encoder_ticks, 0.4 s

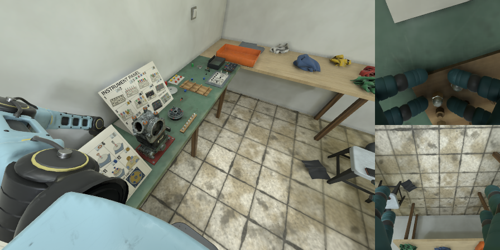R joints -13 92 31 128 90 -87 -51, 419 -340 1138, 34 0 -94, 0 100 0, 112, tips 19 -66 131, 19 66 131, -19 66 131, -19 -66 131. L joints 44 92 -98 77 110 -38 -40, 251 616 786, 1 0 -100, -97 26 -1, 19, tips 19 18 109, 19 -18 109, -19 -18 109, -19 19 109. Torso joints 768. Base. Head 31 49. Camera 119 42 1465, 56 34 -75, 52 -85 0
1896,3090,2400,3505,3070,1054,1468,112,19,-66,131,19,66,131,-19,66,131,-19,-66,131,2547,3092,933,2922,3297,1615,1594,19,19,18,109,19,-18,109,-19,-18,109,-19,19,109,768,0,0,2048,2405,2602

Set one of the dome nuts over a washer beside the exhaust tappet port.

1896,3093,2400,3504,3071,1057,1469,112,19,-66,131,19,66,131,-19,66,131,-19,-66,131,2540,3077,928,2907,3307,1625,1588,20,19,18,109,19,-18,109,-19,-18,109,-19,19,109,767,0,0,2048,2405,2602
